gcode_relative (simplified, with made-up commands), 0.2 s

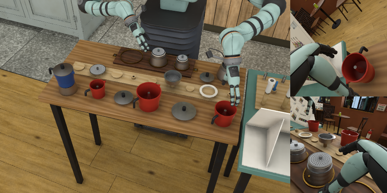R 363 -41 896, 0 62 -78, 96 22 18, 81, tips 13 -14 101, 18 90 104, 3 93 103. L 623 352 930, 0 0 -100, -90 -44 0, 81, tips 13 16 101, 18 -94 101, 3 -95 103. Base. Camera 1501 292 1788, -66 -20 -73, -28 96 -1

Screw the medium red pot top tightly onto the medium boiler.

T1 G91 G1 X-1.3 Y-6.7 Z-3.1 A7.0 B1.6 C-4.4 S80.6
T2 G91 G1 X13.8 Y2.2 Z-10.6 A0.1 B0.4 C7.4 S80.6
